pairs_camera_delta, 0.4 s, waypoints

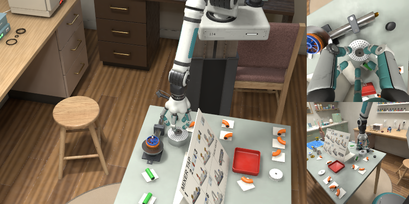R 103 92 1924, 0 77 64, 100 -1 1, 58, tips 0 -37 147, 35 -11 146, 22 30 146, -22 29 146, -35 -11 146. Base. Camera 1419, 0 -76 -65

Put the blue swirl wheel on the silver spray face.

position x=-58 y=-9 z=-65 rotation rx=+0.2 ry=+0.0 rz=-0.1 grip=+4 thumb thumb_x=+0 thumb_y=-2 thumb_z=+0 index index_x=+3 index_y=-1 index_z=+0 middle middle_x=+2 middle_y=+2 middle_z=+0 ring ring_x=-2 ring_y=+2 ring_z=+0 little little_x=-3 little_y=-1 little_z=+0 | base forward=+0 left=+0 turn_left=+0.0
